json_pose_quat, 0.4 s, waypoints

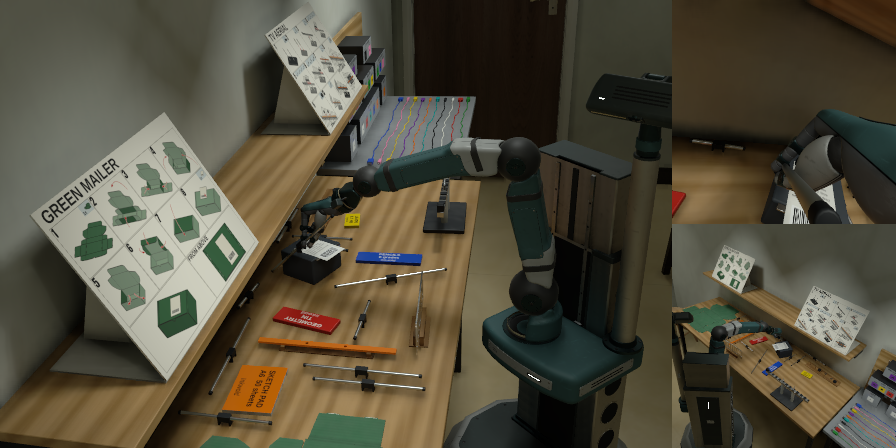R 443 -415 132, 42 -1 -91, 25 -96 13, 0, tips 6 40 123, 18 49 125, 6 44 69. Base. Camera 1221 1069 1025, -45 -77 -45, -84 53 -7
{"arm": {"position": [0.443, -0.415, 0.132], "rotation": [0.038, 0.967, 0.138, 0.212], "gripper": 0.000, "thumb": [0.006, 0.040, 0.123], "index": [0.018, 0.049, 0.125], "middle": [0.006, 0.044, 0.069]}, "base": [0.000, 0.000, 0.000]}

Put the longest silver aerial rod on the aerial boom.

{"arm": {"position": [0.433, -0.421, 0.133], "rotation": [0.039, 0.968, 0.125, 0.215], "thumb": [0.015, 0.049, 0.122], "index": [0.018, 0.041, 0.122], "middle": [0.006, 0.044, 0.064]}}
